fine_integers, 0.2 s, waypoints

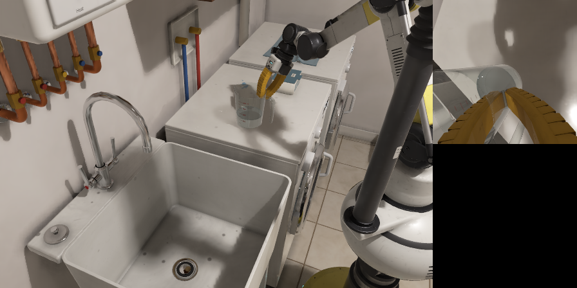R 610 168 407, 5 41 -91, 8 -91 -41, 3. Camera -470 759 1142, 73 -27 -62, -35 -94 0
60977,16823,40683,-27129,-964,-878,261

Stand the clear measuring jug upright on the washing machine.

60992,16830,39996,-27129,-964,-879,4261
